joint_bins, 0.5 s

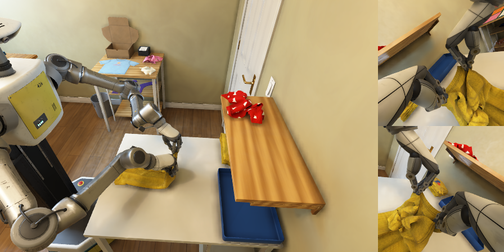R joints 50 48 -62 108 30 -52 52, 695 -114 921, 17 10 -98, 87 45 20, 0, tips 18 47 134, 27 54 136, 4 48 133, -11 50 131. L joints 51 32 -59 102 25 -62 51, 701 11 924, 17 -9 -98, -87 45 -19, 0, tips 18 -46 133, 25 -52 135, 8 -52 136, -11 -51 131. Torso joints 741. Base. Camera 783 -682 1697, -1 76 -65, 100 5 4

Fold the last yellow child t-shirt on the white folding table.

112 136 136 157 105 122 141 0 128 128 128 128 128 128 128 128 128 128 128 128 114 135 131 161 107 119 138 0 128 128 128 128 128 128 128 128 128 128 128 128 128 128 128 128
